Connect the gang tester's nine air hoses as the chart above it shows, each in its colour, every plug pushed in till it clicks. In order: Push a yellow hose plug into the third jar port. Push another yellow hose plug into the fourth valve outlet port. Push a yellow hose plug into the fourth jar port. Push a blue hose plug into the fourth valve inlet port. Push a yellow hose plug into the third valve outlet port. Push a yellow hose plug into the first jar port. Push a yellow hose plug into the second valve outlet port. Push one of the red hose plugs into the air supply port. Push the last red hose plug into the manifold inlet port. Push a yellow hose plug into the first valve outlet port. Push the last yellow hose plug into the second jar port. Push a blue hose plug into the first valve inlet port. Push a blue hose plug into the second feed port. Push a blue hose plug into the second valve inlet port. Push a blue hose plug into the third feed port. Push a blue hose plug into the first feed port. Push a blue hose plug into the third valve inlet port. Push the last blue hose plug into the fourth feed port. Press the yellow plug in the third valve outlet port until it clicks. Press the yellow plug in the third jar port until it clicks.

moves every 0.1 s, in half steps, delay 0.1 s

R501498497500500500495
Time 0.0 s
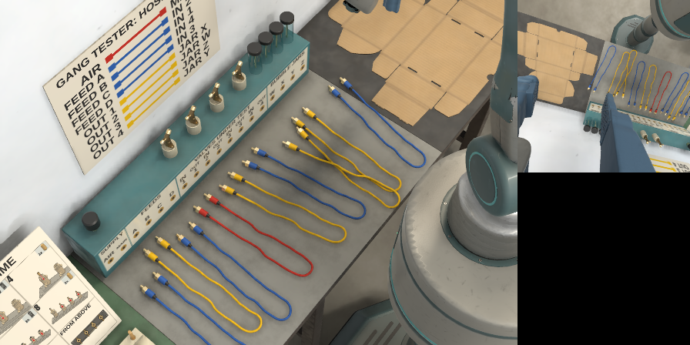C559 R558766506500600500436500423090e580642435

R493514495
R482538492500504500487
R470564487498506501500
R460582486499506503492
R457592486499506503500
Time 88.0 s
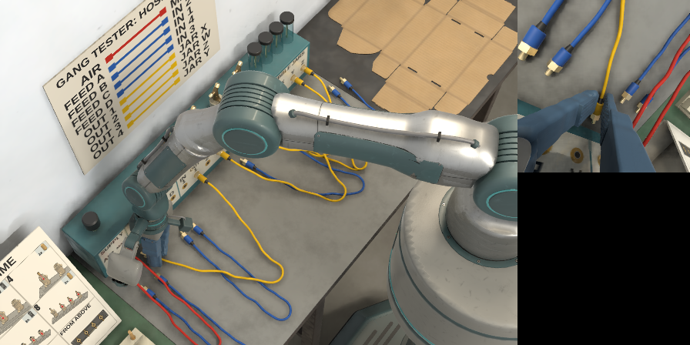C559 R434870418493598480468479408010e493730418

hold
hold
hold
R503474498
R506444499
R511418498
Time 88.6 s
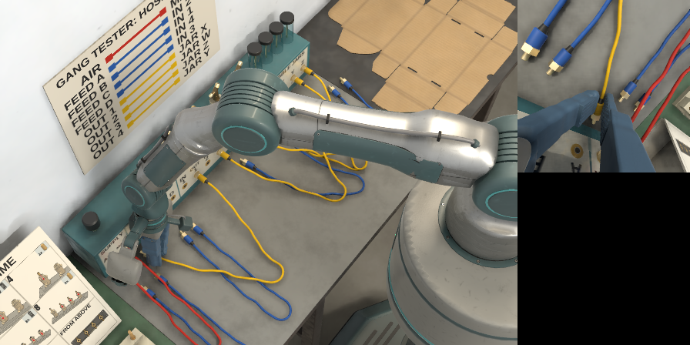C559 R434867418493598480468479408010e493728418

R520408502500502500500
R539404515502504499500
R554406526504506495500
R562406531504508495500
R563408533504508495500
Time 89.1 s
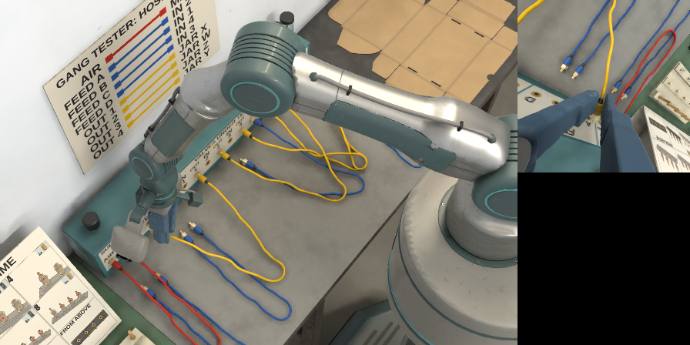C559 R442843422492598483465481408010e498703419

R566414538505508497500
R570420545507508496500
R573430555506508494500
R576444564506508494500
R578464575504508495500
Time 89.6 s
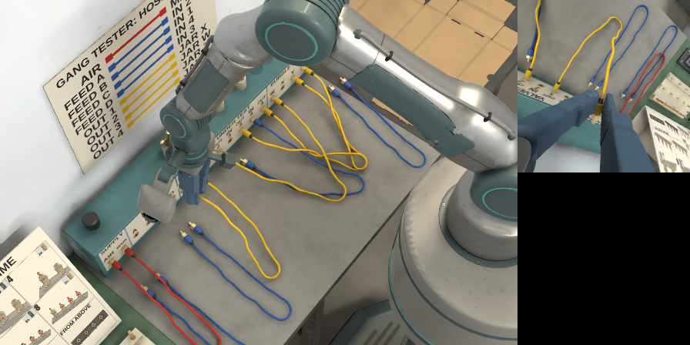C559 R460822434493599488457486411010e512679423

R579478584504508495500
R576490588507508496500
R576496588507510496500
R576498588507510496500
R576500588507508496500
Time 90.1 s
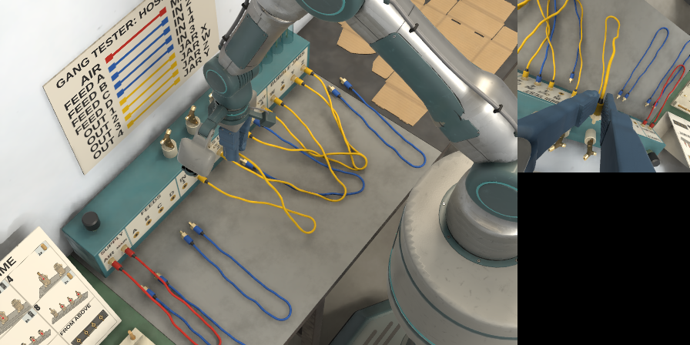C559 R480818456495600493450491414010e523671435

R576498588506508494500
R575498586506508494500
R575498586507508496500
R580498586507508496500
R586498577506508494500
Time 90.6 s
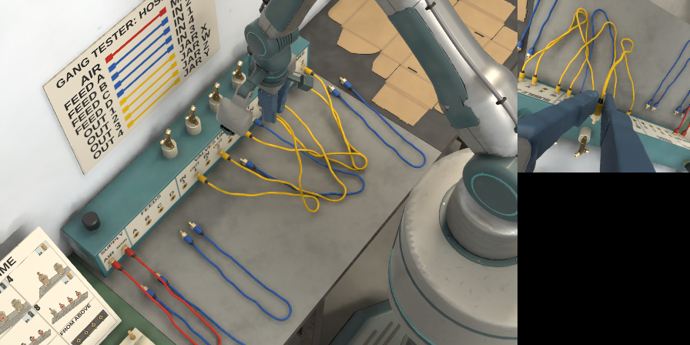C559 R500818480498600498444497418010e534670448

R590502564506508494500
R587520538505506497500
R577540518505504497500
R554564529505504497500
R527578551502506496500
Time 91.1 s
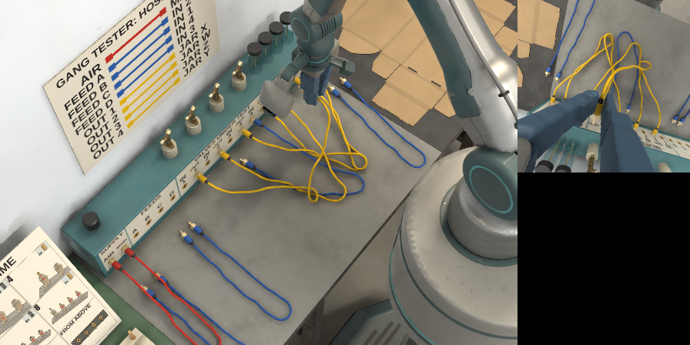C559 R523827494501600502439502421010e544675462

R510584566502506496500
R503580565505504497500
R491572556
R479564547504502500500
R467558540
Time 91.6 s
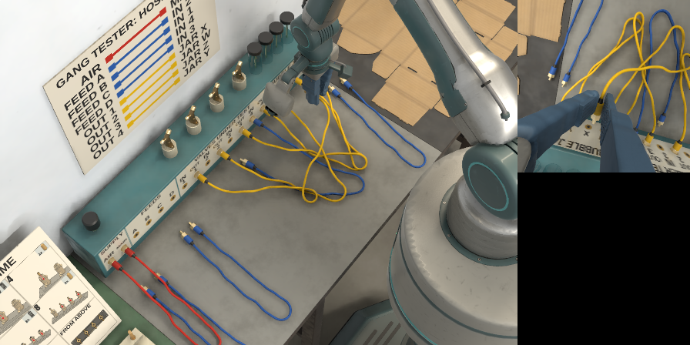C559 R523847509503600503436504423010e542693473

R462552534
R465544527
R471534521
R484518512
R494504501
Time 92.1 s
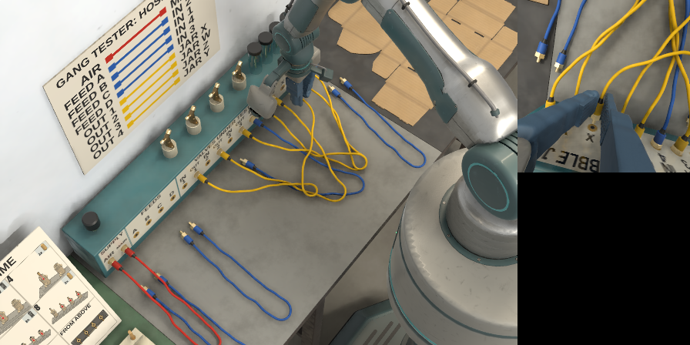C559 R514860517504600504435505424010e537710477

hold
hold
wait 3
R498498497
hold
hold
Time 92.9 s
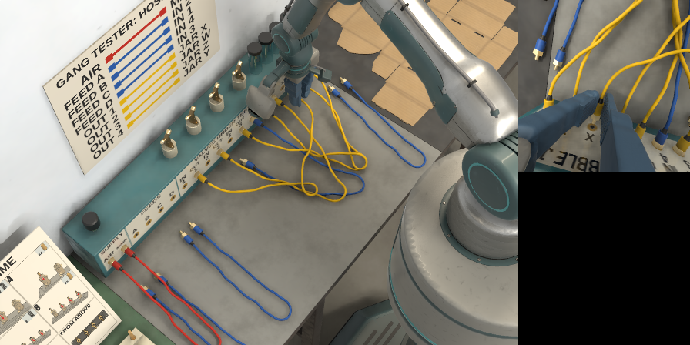C559 R514860517503600504436505424010e537711478

R501496497
hold
R500496500
R498498501
R496498505
R494498506
R490498506
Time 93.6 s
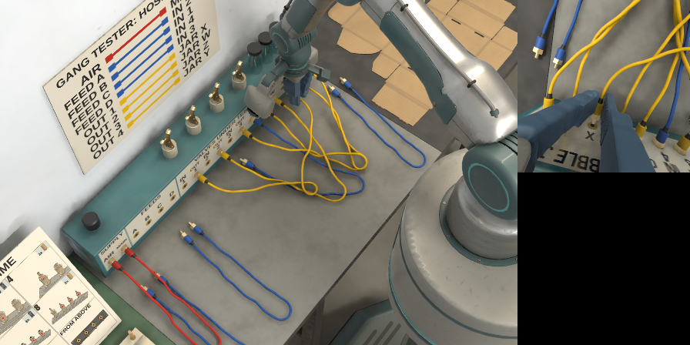C559 R513860518503600504436505424010e537711478

R488498507
R487496510
R486496512
R486496512
hold
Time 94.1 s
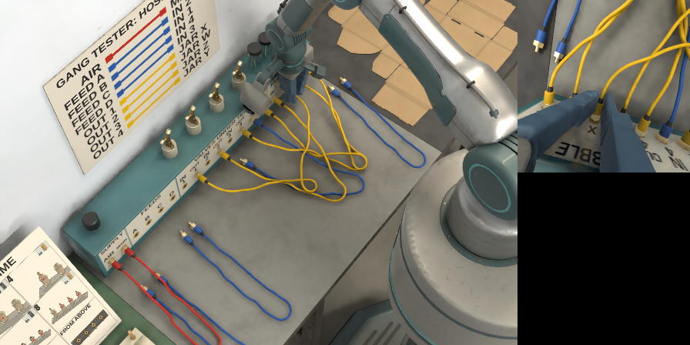C559 R511860520504600503436505424010e536713478

hold
hold
R498496501
R501496497501500502514
R501496497501500502506
hold
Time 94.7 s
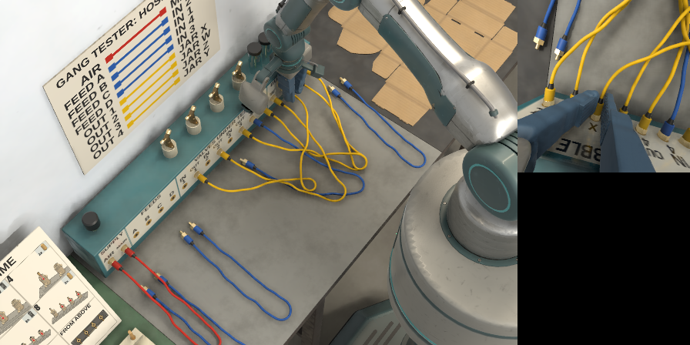C559 R510860521503600504436505424010e536713478

hold
R502492496
R502472492
R497452483
R477460453497500502504
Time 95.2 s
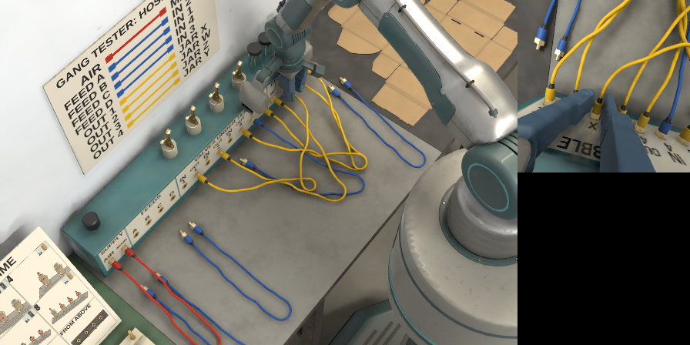C559 R510858520503600504436505424016e536711477

R458480423493502504500
R447494408493502504500
R444498407492502507500
R444500407492500507500
R446500406492500507500
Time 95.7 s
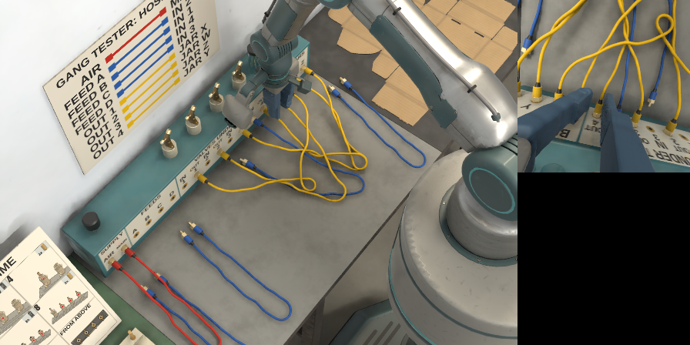C559 R499853501499600499435499424020e529703469

R446500406492502507500
R447498408492502507505
R447498408492500507500
R444500407491502508500
R444500407491502508500
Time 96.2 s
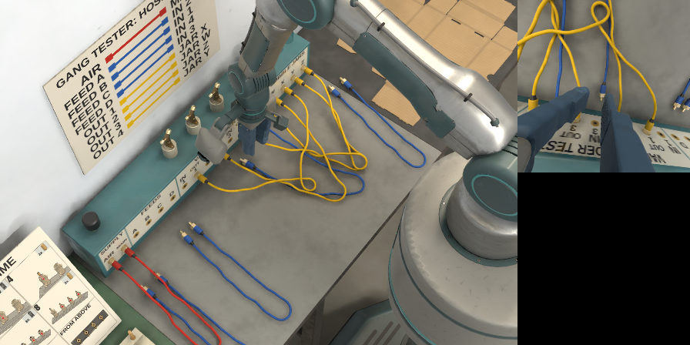C559 R484853477494600493434491425025e518701457

R444500407492500507500
R444498407492500507500
R447500408492502509500
R448500410492502509500
R451498415492502507504
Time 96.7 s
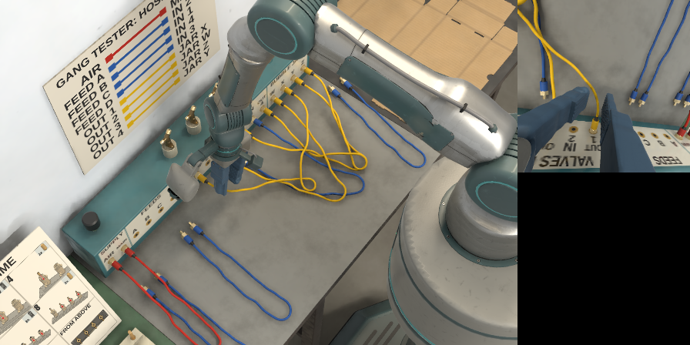C559 R469854452488598487434482427025e508702443

R459498429494500506500
R472498447494500506500
R487498473496500505497
hold
R503496501
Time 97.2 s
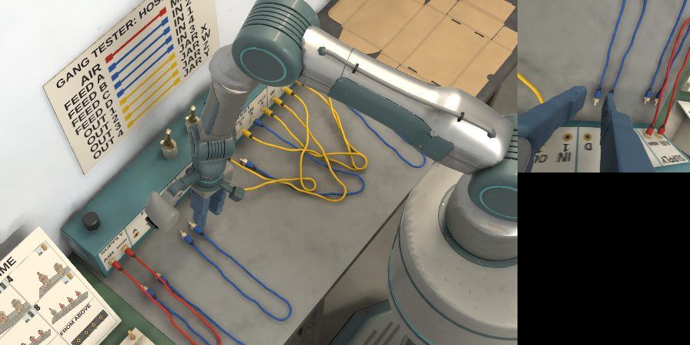C559 R459854435484597482434476429029e503703433

R503496501500500500507
hold
hold
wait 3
R505498501
hold
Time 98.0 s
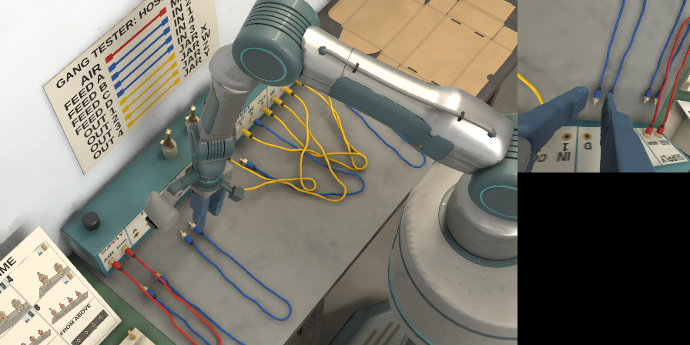C559 R459854435484597482434476429026e503703433

hold
hold
R501516497500500500503
R496536493500500500495
R494552490
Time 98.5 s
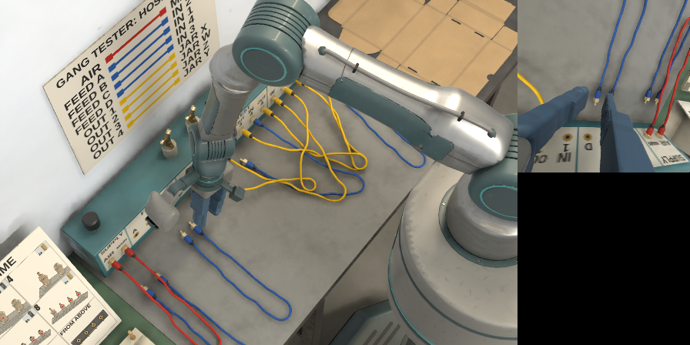C559 R459855435484597482434476429026e502704433

R494556490500498500490
R497548490
R498532492
R498520497
R501512497
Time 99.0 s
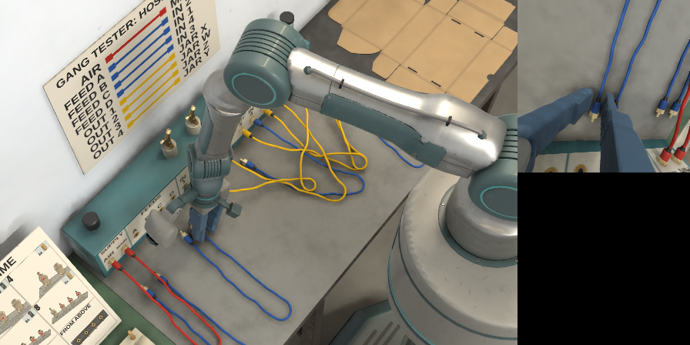C559 R457869433484597482435476428019e499717432

R502504499
hold
hold
R502502499498500501491
R502502499498500501491
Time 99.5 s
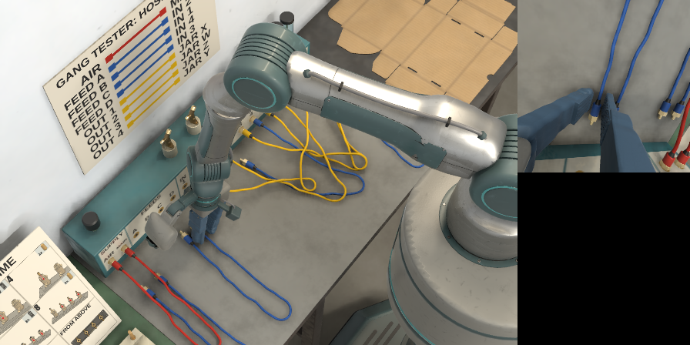C559 R457870432484597482435476428019e498718432

R502502499500500500481
hold
hold
hold
hold
hold
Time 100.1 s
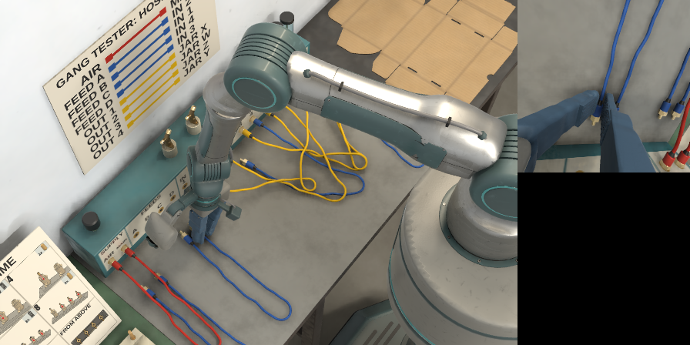C559 R457870432484597482435476428010e498718432

R502478499
R502450499
R506420506502500499500
R510410513506498494500
R513434530512498489500
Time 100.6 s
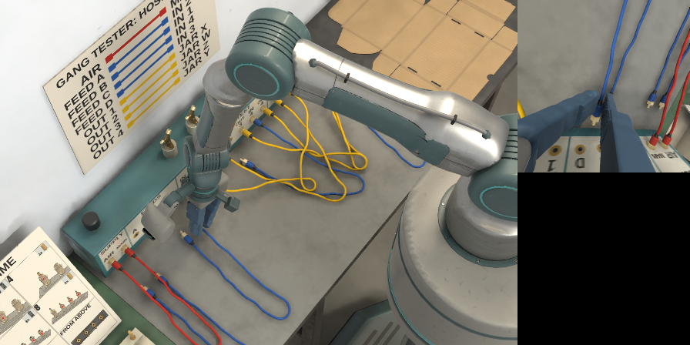C559 R457858433484597483435477428010e500709431

R514468548518496483500
R511496558523496480500
R509514564525496479500
R505528553521498484500
R498538536513500490500
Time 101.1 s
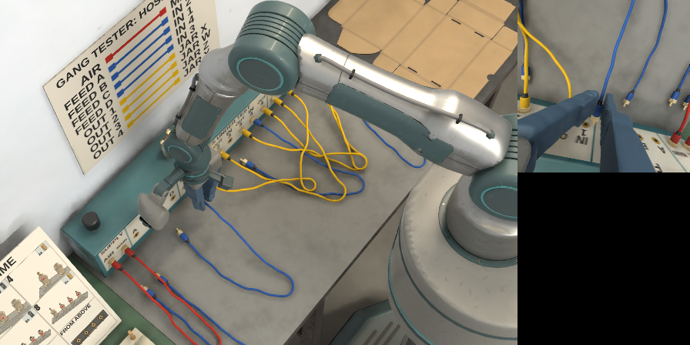C559 R459854447501600500435500424010e501704430

R497532518
hold
hold
hold
hold
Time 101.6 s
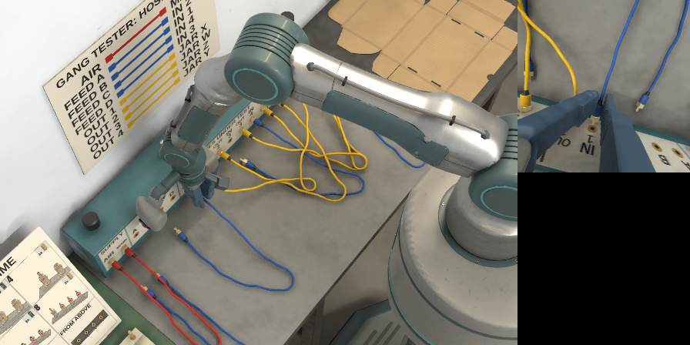C559 R458860450503600504435505424010e499711431

R497500502
R494500506
R491498508
R492496509
R490496510
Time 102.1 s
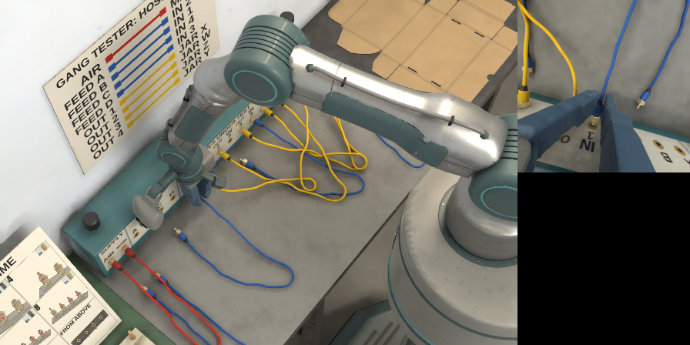C559 R456860451504600504435505424010e499713431

R488498511
R486498512
R485498513
R486498512
hold
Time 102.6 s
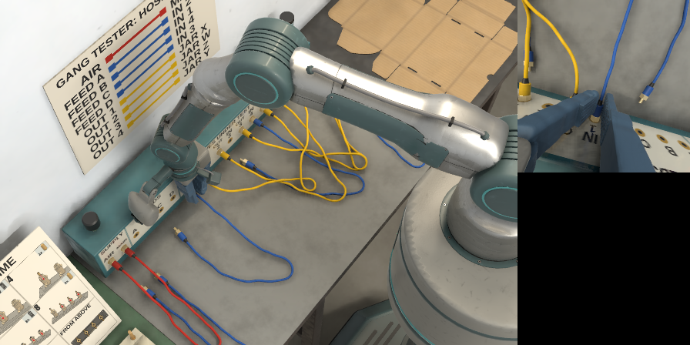C559 R454860453505600503435506424010e499715432

hold
R495498503
R498498501501498502514
R500498500501498502506
hold
hold
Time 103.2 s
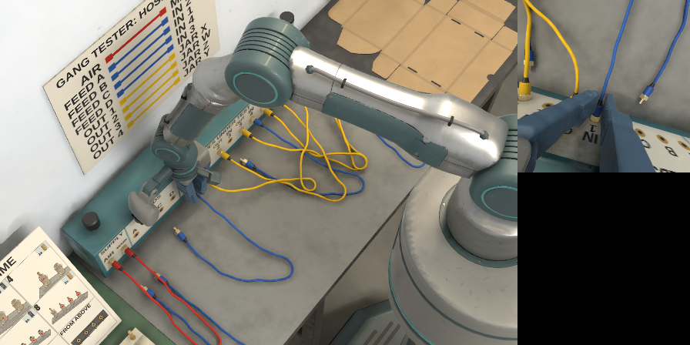C559 R454860453504600504436506424010e499715432

R503494498
R504474495
R506458490499502503503
R503462473492510507500
R501478453486518512506
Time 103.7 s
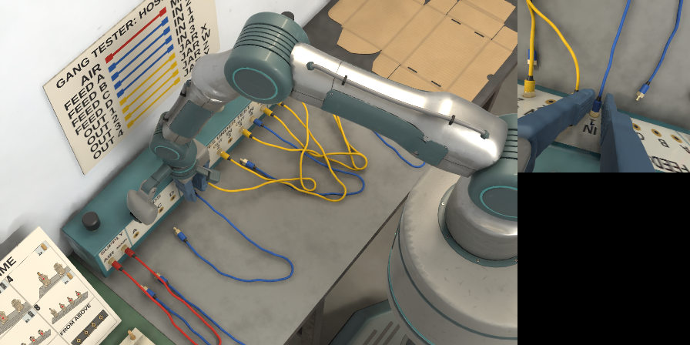C559 R454856452503600504435505424016e500710431

R498492444484522516500
R495500443484524516500
R493502444484522516500
R494502446485520518504
R497500455488518516500
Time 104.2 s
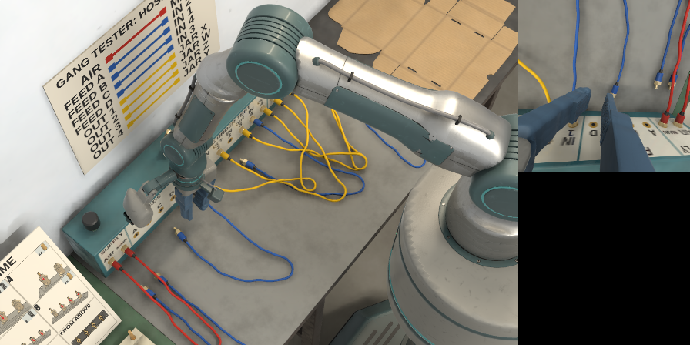C559 R452854436487599490422484440026e500704428

R499500470493514511500
R501498486
hold
R502496499498500501500
hold
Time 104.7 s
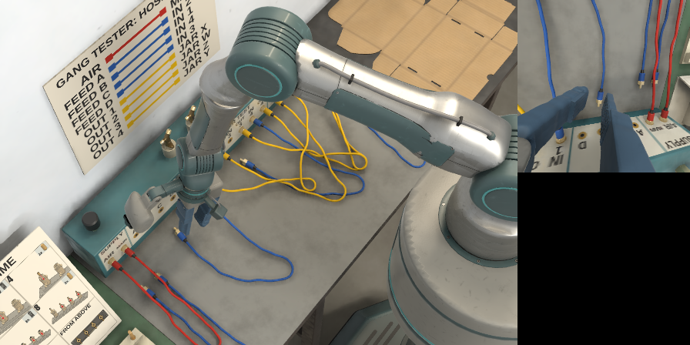C559 R452854431480597487418476448026e500704427

hold
R499516498500496500503
R493536495500490500494
R488552491500488500500
R486556492501486502490
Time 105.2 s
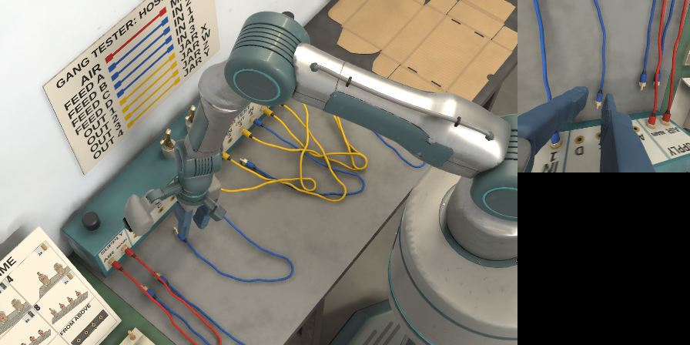C559 R450860430481597486421476444029e498711427

R489546493501488502500
R493532495500492500500
R496518498
R500512500
R500504500499500503500
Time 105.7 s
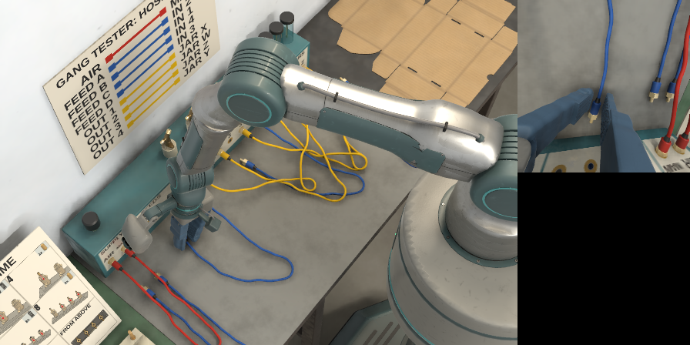C559 R447870429482597485425477438019e496720426

hold
hold
hold
R500504500500500500491
R500504500500500500491
R500504500500500500491
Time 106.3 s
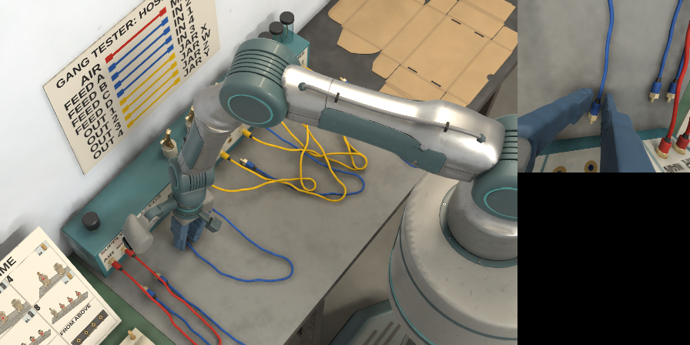C559 R447870429482597485425476438018e496720426

R500504500498500501488
hold
hold
hold
hold
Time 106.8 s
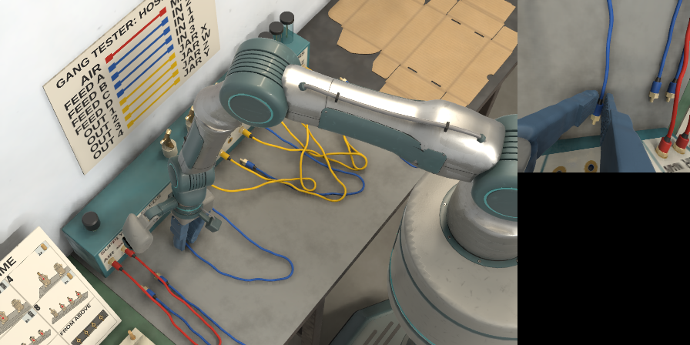C559 R447870429481597484425475438010e496721427

hold
hold
R502482499
R502458499
R503428498502500499500
R502416496503496498500
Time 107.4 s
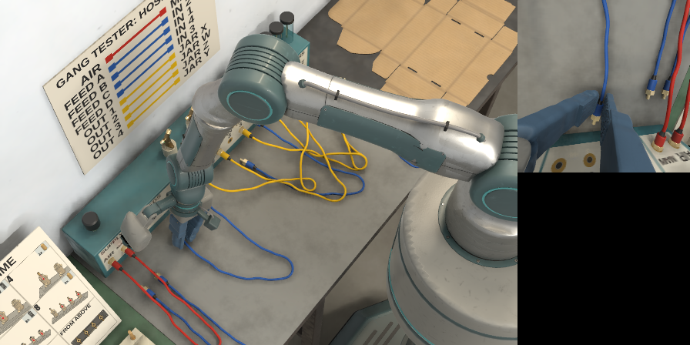C559 R446866429481597484425475438010e497717427

R492430491507488492500
R484458488510482485500
R474492492514480485500
R473518497515480487500
R479532503509488492500
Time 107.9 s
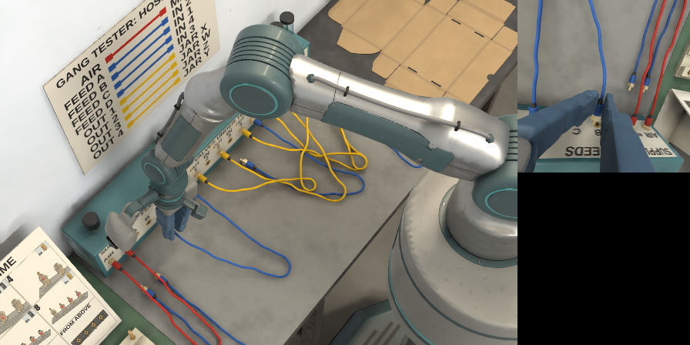C559 R443853427491599490432487428010e497708420

R486532508503496498500
R494518506501498502500
hold
hold
hold
